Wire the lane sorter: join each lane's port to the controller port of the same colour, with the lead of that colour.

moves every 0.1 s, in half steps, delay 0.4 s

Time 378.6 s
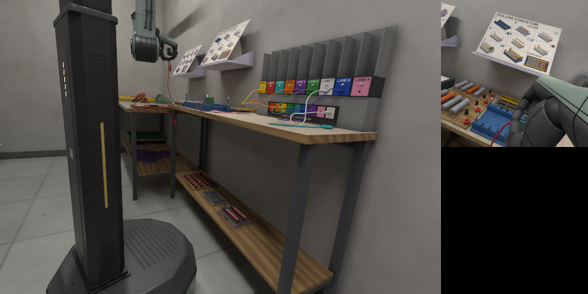C513 R425451579504589545584472546000t522547629i525562631m508554576r486551567e427456468

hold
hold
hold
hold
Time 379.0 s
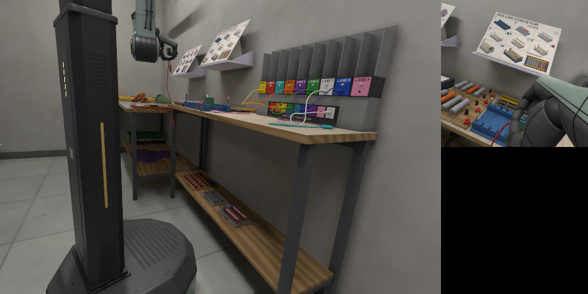C513 R425451579504589545584472546000t522547629i525562631m508554576r486551567e427456468

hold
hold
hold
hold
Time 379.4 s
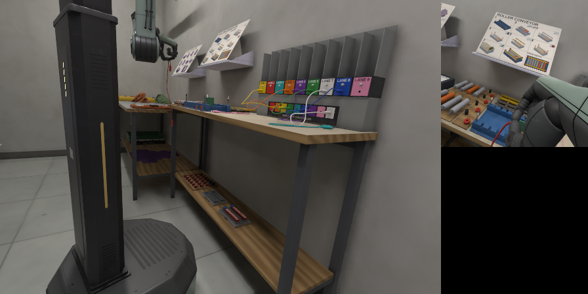C513 R425451579504589545584472546000t522547629i525562631m508554576r486551567e427456468

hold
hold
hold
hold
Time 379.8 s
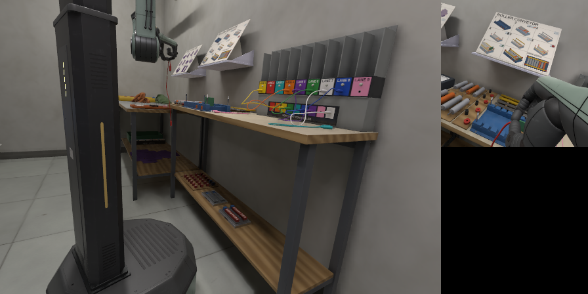C513 R425451579504589545584472546000t522547629i525562631m508554576r486551567e427456468

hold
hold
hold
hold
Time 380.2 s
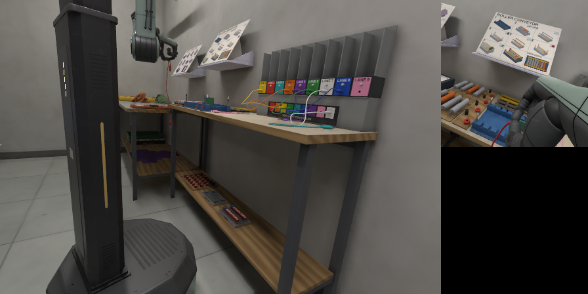C513 R425451579504589545584472546000t522547629i525562631m508554576r486551567e427456468

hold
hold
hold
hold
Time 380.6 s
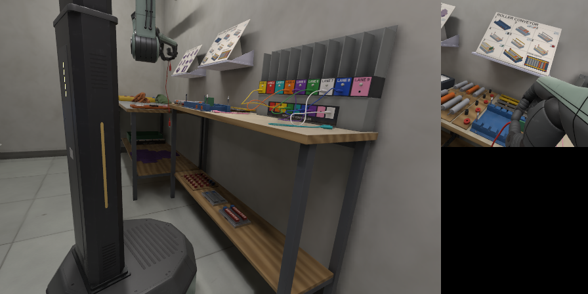C513 R425451579504589545584472546000t522547629i525562631m508554576r486551567e427456468

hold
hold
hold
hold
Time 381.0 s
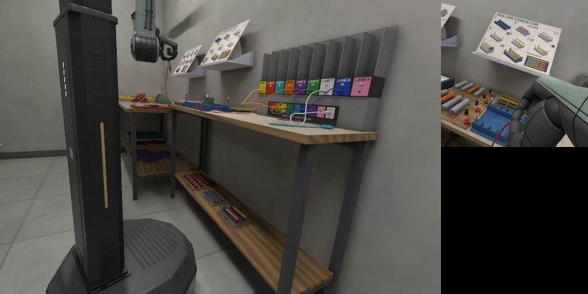C513 R425451579504589545584472546000t522547629i525562631m508554576r486551567e427456468

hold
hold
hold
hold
